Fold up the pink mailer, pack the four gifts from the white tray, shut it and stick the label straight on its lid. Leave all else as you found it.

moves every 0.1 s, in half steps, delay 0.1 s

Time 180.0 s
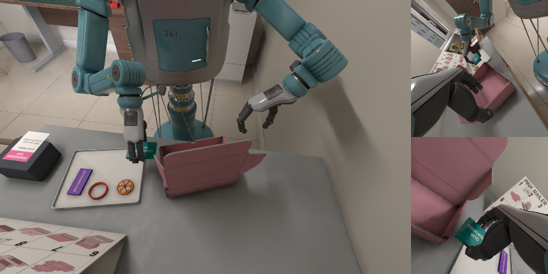C550 R459621337499600500508500400053t516512624i522581626m504581625e400604397 L540598345500600493599501517052t516486624i521419626m504420625e588567413

R615494509500482500500
R616498510499488499500e582494474
R615498512499492499500e573482465
R613500510499494499500e577478470
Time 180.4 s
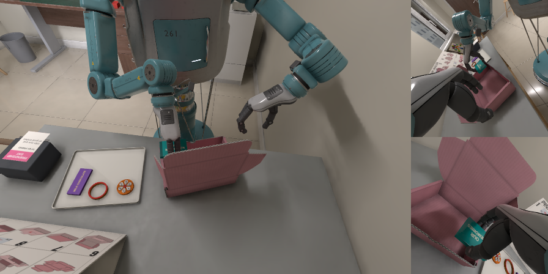C550 R484620339499600500520500402053t516512624i522581626m504581625e417603391 L540599345500600493599501517052t516486624i521419626m504420625e588567413

R612504509501494499500e583480484
R606520503e581484495
R592532495499496499500
R555526495
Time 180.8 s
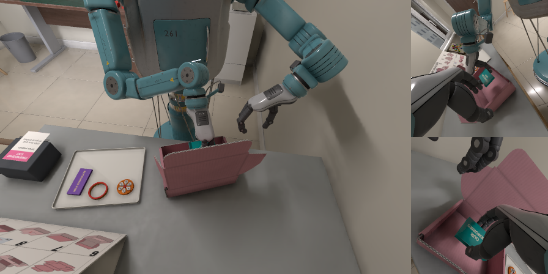C550 R507622341499600501523501403053t516512624i522581626m504581625e434599387 L540598345500600493599501517052t516486624i521419626m504420625e588567413

R520510497
R500502500
hold
hold
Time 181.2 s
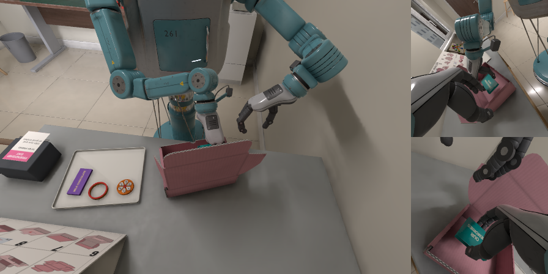C550 R511625340499600500525500403053t516512624i522581626m504581625e439598387 L540598345500600493599501517052t516486624i521419626m504420625e588567413

hold
R500534494
R503566489501500499500
R503578489
R503568491
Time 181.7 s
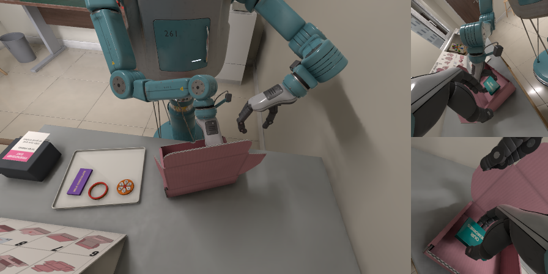C550 R512631339499600500524501403053t516512624i522581626m504581625e439599389 L540598345500600493599501517052t516486624i521419626m504420625e588567413

R501552496
R501532499
R500516500
hold
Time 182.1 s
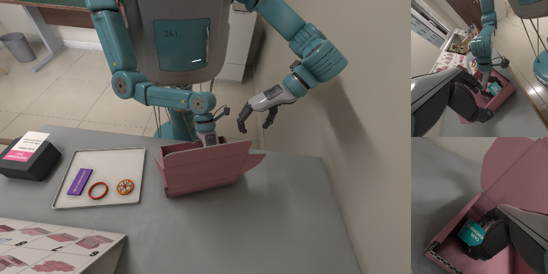C550 R512643338500600501525501403053t516512624i522581626m504581625e439601391 L540598345500600493599501517052t516486624i521419626m504420625e588567413

hold
Rt500510499i499494499m500496499
Rt500503500i500498500m500499500
Rt500499500i500501500m500501500
Rt500499500i500501500
Rt500499500i500502500m500502500
Rt500498500i500503500m500503500
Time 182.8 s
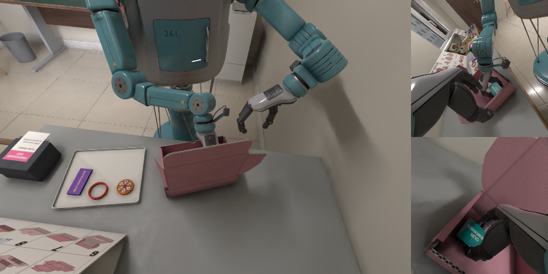C550 R512643338500600500525500403056t515510624i521581625m504582625e439601391 L540598345500600493599501517052t516486624i521419626m504420625e588567413

Rt500495500i500507500m500507500
Rt500495500i500508500m500508500
Rt500497500i500508500m500507500
Rm500505500
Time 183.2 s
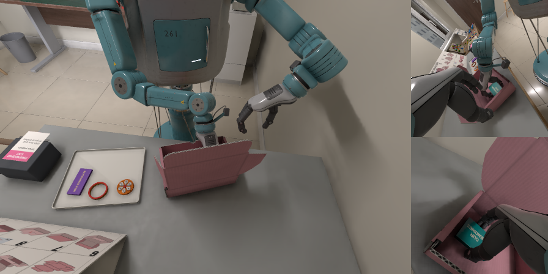C550 R512643338500600500525500403066t515506624i521587625m504587625e439601391 L540598345500600493599501517052t516486624i521419626m504420625e588567413

R500494500
R499454504i500498500m500502501
R494414509500498500500m500499501e493488482
R473402510m500497500e477488478
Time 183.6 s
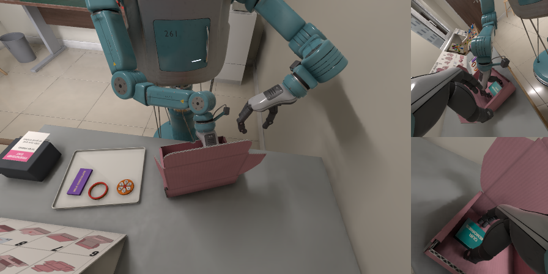C550 R512640338500600500524500403071t515505624i522591625m504592625e438601391 L540599345500600493599501517052t516486624i521419626m504420625e588567413

R446414506i500499500m500497500
R417446502500500500500
R397476497
R385492494
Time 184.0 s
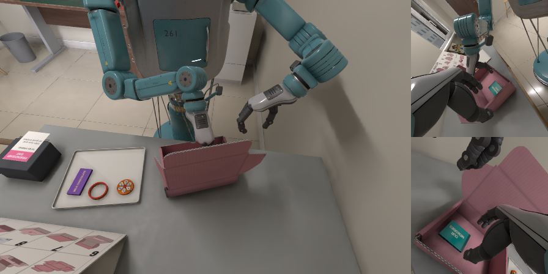C550 R502622340501600500525499403069t515505624i521589625m504589625e430600387 L540598345500600493599501517052t516486624i521419626m504420625e588567413

R385496494
R387498493e398498512
R387500490
R388502480
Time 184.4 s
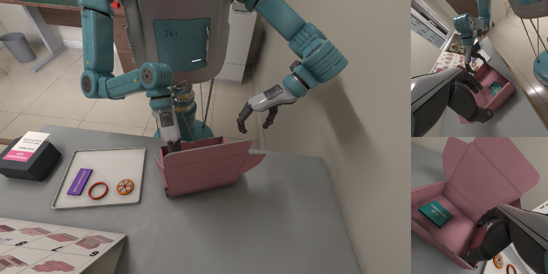C550 R478621338501600500525499403068t515505624i521589625m504589625e410602390 L540598345500600493599501517052t516486624i521419626m504420625e588567413

R391506471
R392510464
R394512460
R395512459
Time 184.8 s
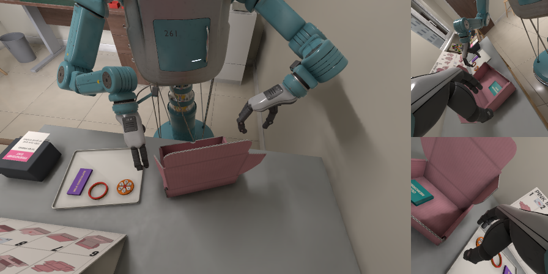C550 R455622332500600500526500403068t515505624i521589625m504589625e390598394 L540598345500600493599501517052t516486624i521419626m504420625e588567413

R395512459
R395514459
R399520460
R422544468
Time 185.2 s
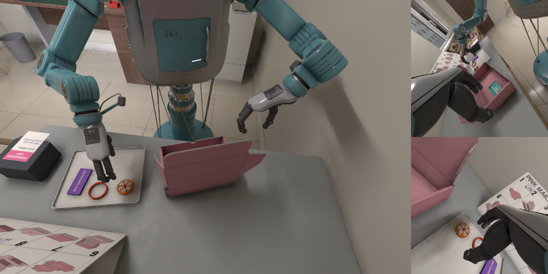C550 R433625323500600500526500403068t515505624i521589625m504589625e376591398 L540598345500600493599501517052t516486624i521419626m504420625e588567413

R446564478
R472550489
R490520496
hold
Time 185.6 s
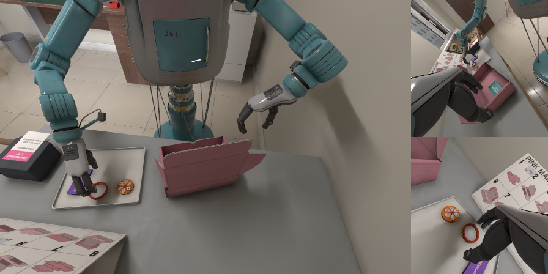C550 R420635318500600500526500403068t515505624i521589625m504589625e372590401 L540599345500600493599501517052t516486624i521419626m504420625e588567413

R501500501
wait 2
Rm500499500
Rt500496501i498505501m500487496
Rt500490500i496511500m500466481
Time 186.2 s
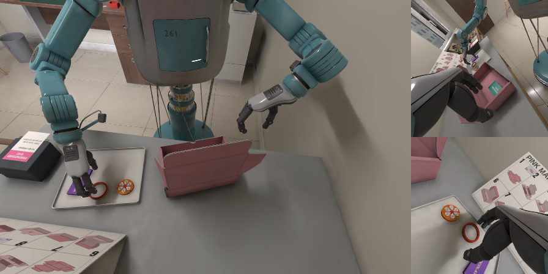C550 R420635318500600500525500403068t515505624i521589625m504588625e372590402 L540598345500600493599501517052t516486624i521419626m504420625e588567413

Rt500486499i495514499m501460463
Rt500487498i496511498m502471460
Rm502488472
hold
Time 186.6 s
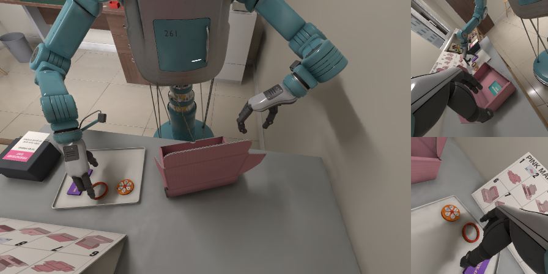C550 R420635318500600500525500403068t515492624i517604624m505547590e372590402 L540598345500600493599501517052t516486624i521419626m504420625e588567413

Rm500499493
Rm500500495
hold
hold
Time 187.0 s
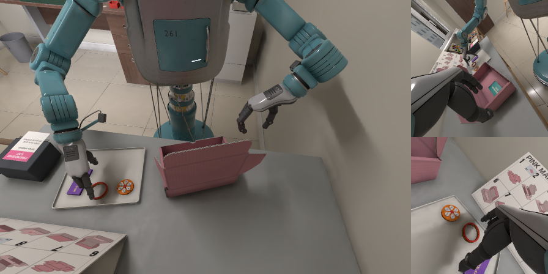C550 R420635318500600500525500403071t515488623i516605624m506544575e372590402 L540598345500600493599501517052t516486624i521419626m504420625e588567413

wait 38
Rt500507502i499498501
Rt500513501i499492501
Rt500515500i500488501
Rt500512496i500487498
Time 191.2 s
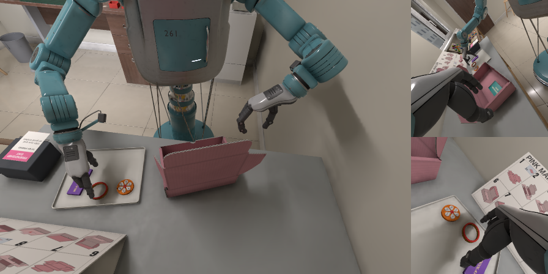C550 R420635318500600500525500403059t515497625i515598625m506544574e372590402 L540598345500600493599501517052t516486624i521419626m504420625e588567413

Rt500510490i500488491
Rt500512484i500488484
Rt501510486i501490485
Rt501511491i501490491
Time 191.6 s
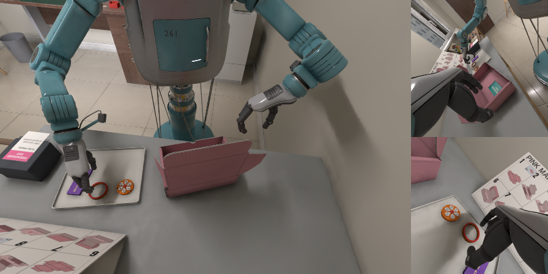C550 R420635318500600500525500403034t516513612i515580613m506544574e372590402 L540598345500600493599501517052t516486624i521419626m504420625e588567413

Rt501511497i501490497
Rt501507499i501494499
Rt501507500i501495500
Rt500499500i500499500
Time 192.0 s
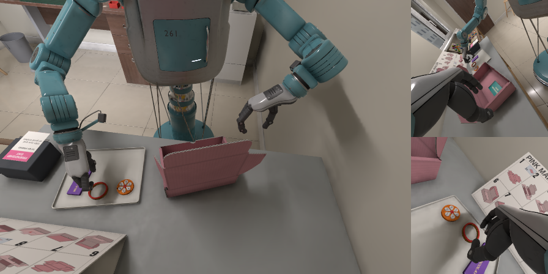C550 R420635318500600500525500403018t517524607i517570607m506544574e372590402 L540598345500600493599501517052t516486624i521419626m504420625e588567413

Rt499497499i500497499m500500499
Rt499497500i500497500m500499500
Rt500503500m500500501
Rm500500501
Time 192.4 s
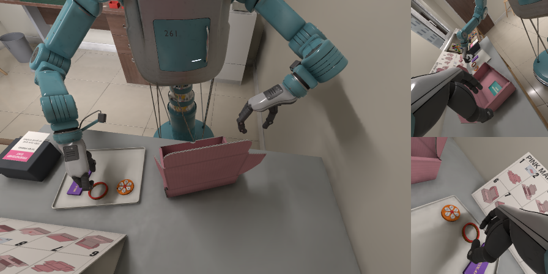C550 R420635318500600500525500403017t517523606i517567607m506543574e372590402 L540598345500600493599501517052t516486624i521419626m504420625e588567413

hold
Rt500501499i500497499m500500499
R500502500t501500500i500499500m499500500
R500520500t500500499i500499500m500500499
R501542501t500501500i500501500m500500501
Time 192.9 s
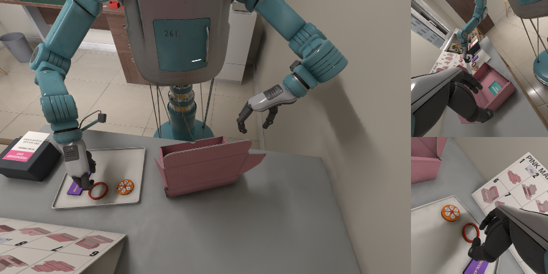C550 R420635318500600500525500403012t517527606i518565607m506543574e372590402 L540598345500600493599501517052t516486624i521419626m504420625e588567413

R501548501i500501500
R500540500
R499532501
R500526500
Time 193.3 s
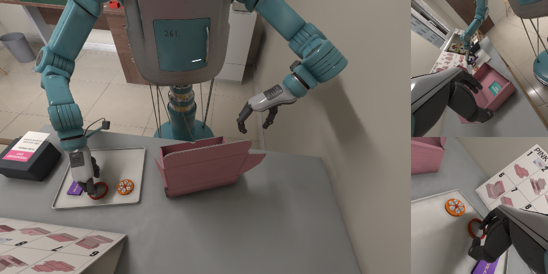C550 R420644318500600500525500403012t517528606i518566608m506543575e374593403 L540598345500600493599501517052t516486624i521419626m504420625e588567413

R500516500
R500506500
hold
hold
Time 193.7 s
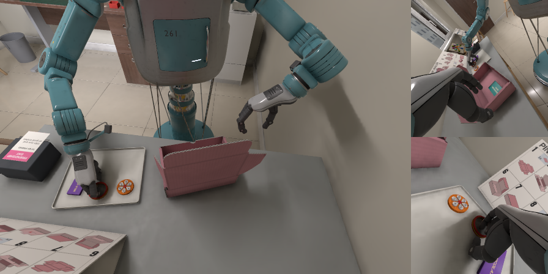C550 R420648318500600500526500403012t517528606i518566608m506543575e375594403 L540598345500600493599501517052t516486624i521419626m504420625e588567413

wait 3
R500502500
hold
hold
R500500500t500502500i500498500
Rt500505500i500496500
Ri500496500
Ri500495500
Ri500495500
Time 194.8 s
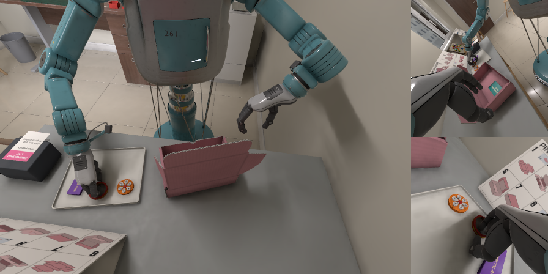C550 R420648318500600500525500403007t517531606i518563607m506543575e375594403 L540598345500600493599501517052t516486624i521419626m504420625e588567413

Rt500501500
Rt500502500i500495500
Rt500503500i500495500
Rt500503500
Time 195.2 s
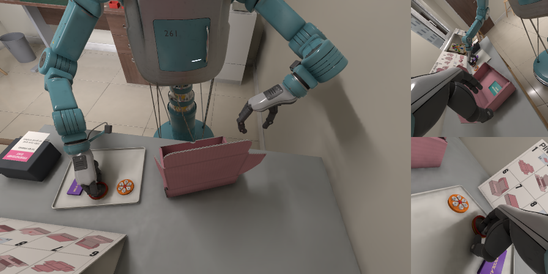C550 R420648318500600500525500403002t517534606i518558608m506543575e375594403 L540598345500600493599501517052t516486624i521419626m504420625e588567413

Rt501503500i501495500
Rt500503500
Rt500503500
R500502500t500499499i500499499m500500499
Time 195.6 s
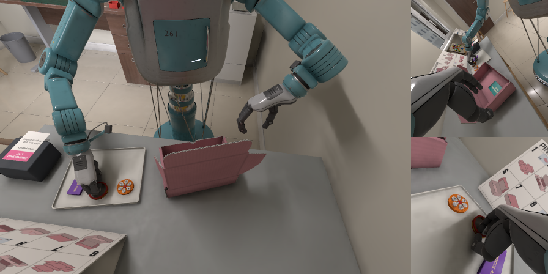C550 R420648318500600500525500403000t518537606i519553608m506543575e375594403 L540598345500600493599501517052t516486624i521419626m504420625e588567413

Rt501501498i500498498m500500498
R500504500t501504497i501496497m500500497
Ri501496498m500500497
Rt501505498i501496498m500500497
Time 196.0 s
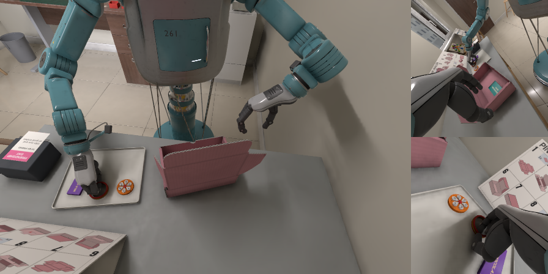C550 R420648318500600500525500403000t518537605i519552607m506543573e376594403 L540598345500600493599501517052t516486624i521419626m504420625e588567413

Rt500505498m500500497
Rm500500497
Ri500495498m500500497
R500504500m500500497
hold
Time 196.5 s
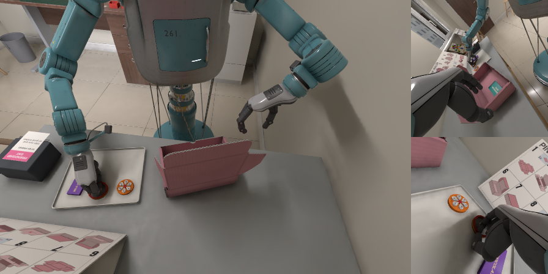C550 R420648318500600500525500403000t518537606i520552607m506543568e376594403 L540598345500600493599501517052t516486624i521419626m504420625e588567413

Rm500500497
hold
R499504501
Rm500501498
hold
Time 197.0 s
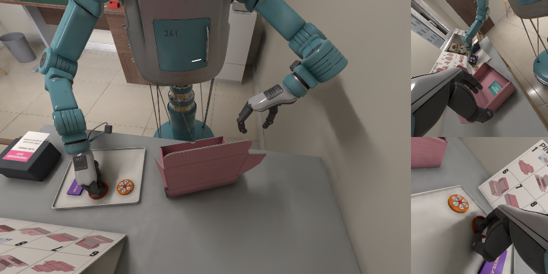C550 R420648318500600500526500403000t518537606i519552607m506544564e376594403 L540598345500600493599501517052t516486624i521419626m504420625e588567413

R499502501
R499486501
R500466500501502501500
R500440497
R503424500
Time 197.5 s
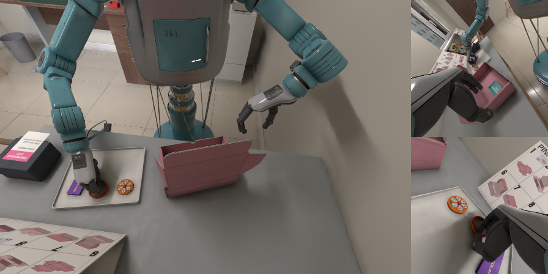C550 R420645319500600500525500403000t517537606i519552607m506545563e375593403 L540599345500600493599501517052t516486624i521419626m504420625e588567413

R521422507
R545428517
R572450526
R589474534
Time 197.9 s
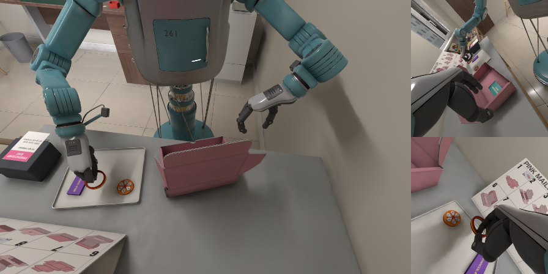C550 R425629320500600500525500403000t517537606i519552607m506545563e373590400 L540598345500600493599501517052t516486624i521419626m504420625e588567413

R597488539
R599490539
R599492539
R601492537
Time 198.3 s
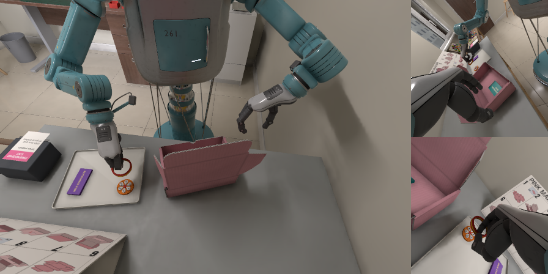C550 R444625328500600500524500403000t517537606i519552608m506545563e384596397 L540598345500600493599501517052t516486624i521419626m504420625e588567413

R601492534
R601494531
R602496524
R605498519e586508478
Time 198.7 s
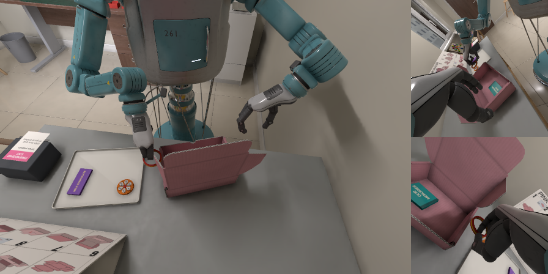C550 R465623336500600500524500403000t517537606i519552608m506545563e400602393 L540598345500600493599501517052t516486624i521419626m504420625e588567413

R608500513e589502478
R606500512e585490474
R605500510e579480471
R603502509e580480478
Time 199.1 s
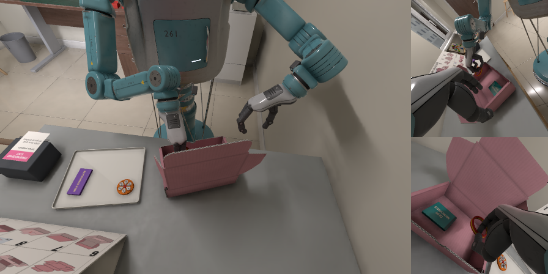C550 R488623339499600500524501403000t517537606i519552608m506545563e419602389 L540598345500600493599501517052t516486624i521419626m504420625e588567413

R599518502e581486492
R586532495e571488502
R554526494
R520512497
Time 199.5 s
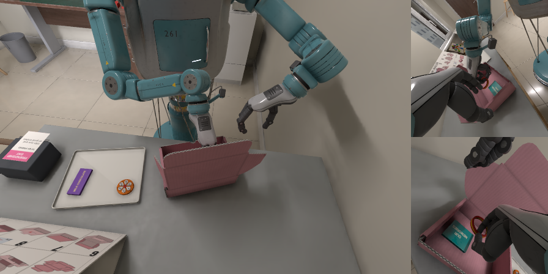C550 R508627340499600501524501403000t517537606i519552608m506544563e435598386 L540598345500600493599501517052t516486624i521419626m504420625e588567413

hold
hold
R500532497
R501562496500498497500t502506498i501495497m500501500
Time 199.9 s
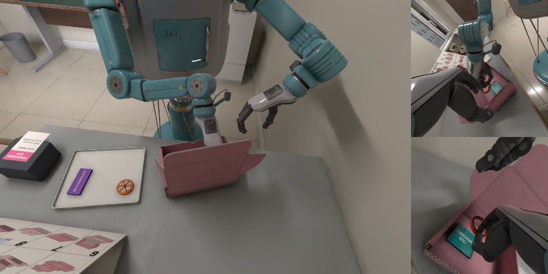C550 R511628340500600500525500403000t517537606i519552608m506544563e437598386 L540598345500600493599501517052t516486624i521419626m504420625e588567413

R500574497
R500564497499498499500
R501546499
R501528499
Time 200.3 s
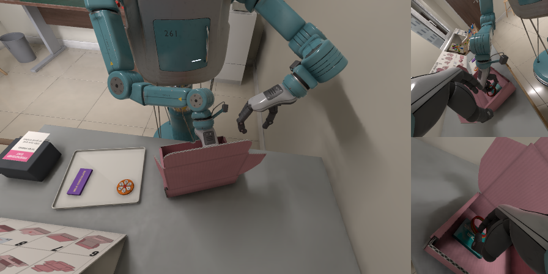C550 R511641339500600500526500403000t518537606i519552608m506545563e436601390 L540598345500600493599501517052t516486624i521419626m504420625e588567413

R500514500
hold
hold
R499504501501500501500t500503499i500497499
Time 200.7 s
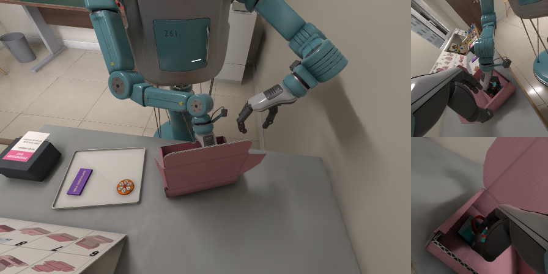C550 R511645339501600500526500403000t518537606i519552608m506545563e436601391 L540598345500600493599501517052t516486624i521419626m504420625e588567413

Rt499500500i500499500
Rt500499500i500501500
Rt500498500i500502500
Rt501498500i500503500
Rt500496501i499504500
Rt500491501i498513500m500499504
Rt499487500i497517500m500498507
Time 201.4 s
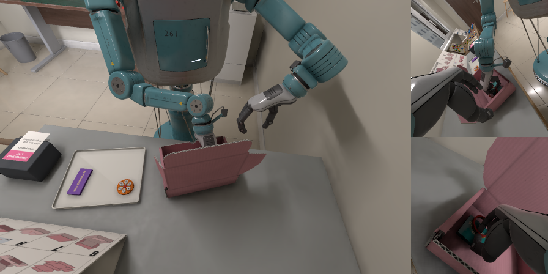C550 R511645339501600500526500403000t518535606i519554607m506545563e436601391 L540598345500600493599501517052t516486624i521419626m504420625e588567413

Rt499488500i498516500m500500506
Rt499491500i498510500m500500506
R497476503t500498501i500502501m500500506
R496432507m500499504e494490483
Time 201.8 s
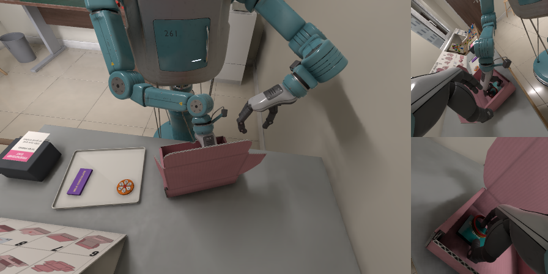C550 R511645339500600500526500403021t517522606i517572606m506544570e436601391 L540598345500600493599501517052t516486624i521419626m504420625e588567413

R479406507500498500500t500505499i501495499m500499500e479488476
R449412506501492501500t500506498i501494498m500500497
R421438501501486501500t500504500i500496500m500500501
R400470494501484501500
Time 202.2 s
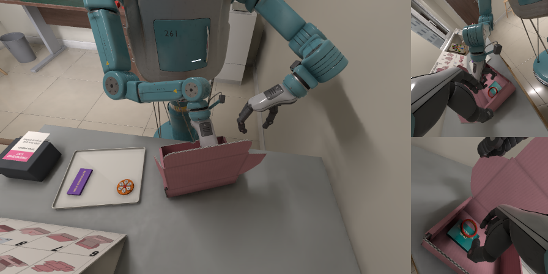C550 R506629340500600500528500404016t517525605i518568606m506543572e431600387 L540598345500600493599501517052t516486624i521419626m504420625e588567413

R388490491501482501500t500497501i500501501m500500502
R385494491501482501500t500501500i500498500m500500499
R387496490500480500500t500499500i500500501m499500500e380482508
R387498487500476500500t500501500i500498500m500500499
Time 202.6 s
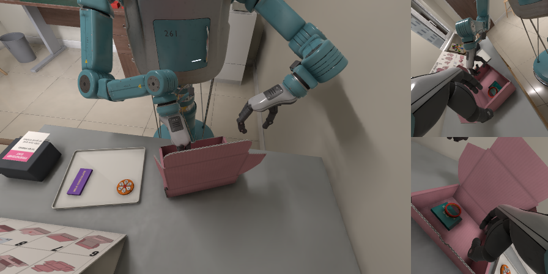C550 R484625338500600500540500408015t517525606i517567607m506543574e410600387 L540598345500600493599501517052t516486624i521419626m504420625e588567413

R388502483501472501500t500501500i500501500m500500501
R395504481501466501500
R404506478500462500500
R408508477500462500500
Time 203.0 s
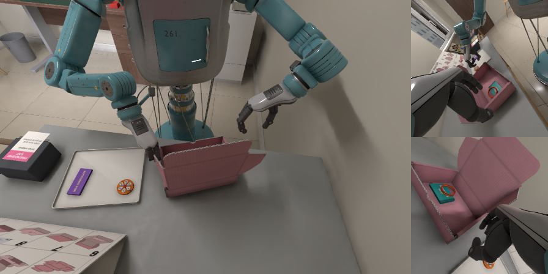C550 R461625335499600500558501419013t517527606i517567607m506543574e385592390 L540598345500600493599501517052t516486624i521419626m504420625e588567413

R413508477500462500500
R416508477500460500500
R416506477501460499500i500499500
R416506477501462499500
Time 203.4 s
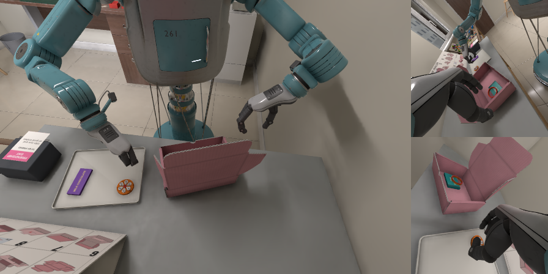C550 R442627330499600500579501438013t517527606i517567607m506543574e370581393 L540598345500600493599501517052t516486624i521419626m504420625e588567413

R416508477500462500500
R415508478500460500500
R415506478500460500500
R415508478500460500500
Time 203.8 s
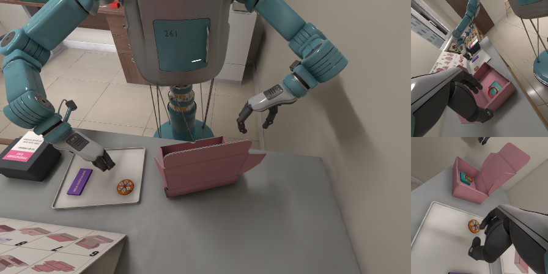C550 R425628325500600500593500462012t517528606i517566607m506543574e366575393 L540598345500600493599501517052t516486624i521419626m504420625e588567413

R421520478499462501500
R430538480499466501500
R452540486500476503500
R477524495
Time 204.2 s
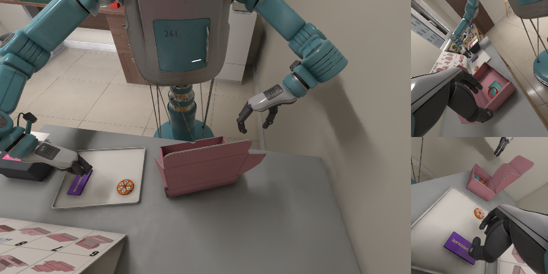C550 R408633320500600500599500488012t517527606i517566607m506543574e370575388 L540598345500600493599501517052t516486624i521419626m504420625e588567413

hold
R499500501500500500500
hold
hold
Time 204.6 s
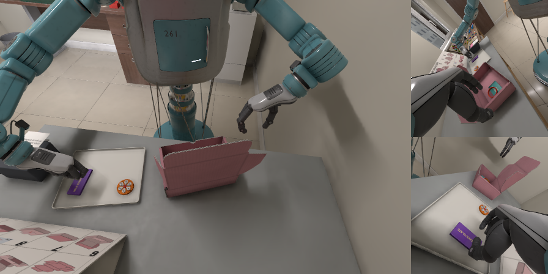C550 R405635320500600500600500493012t517527606i517566607m506543574e372576386 L540598345500600493599501517052t516486624i521419626m504420625e588567413

R500524500t499494500i499506500
R503546500t499490501i499511500
R503550500t498491501
R500540500t499494501i499506500
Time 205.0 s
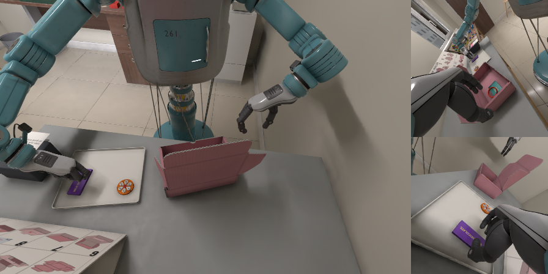C550 R405640320500600500600500493020t516522606i517572608m506543574e373578386 L540598345500600493599501517052t516486624i521419626m504420625e588567413

R500532500
R500526500t500498500
R500514500
Rt499500500
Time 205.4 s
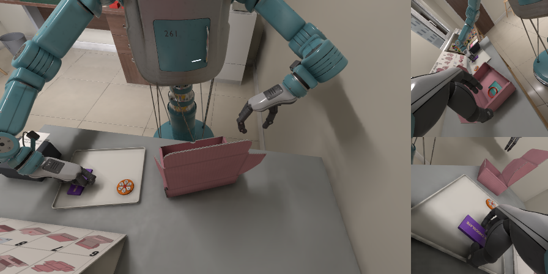C550 R405647319500600500600500493029t516516607i516578608m506543574e377580385 L540598345500600493599501517052t516486624i521419626m504420625e588567413

Rt500500499
R500506500
hold
Rt500502500i500497500
R499502501t501505500i501495500
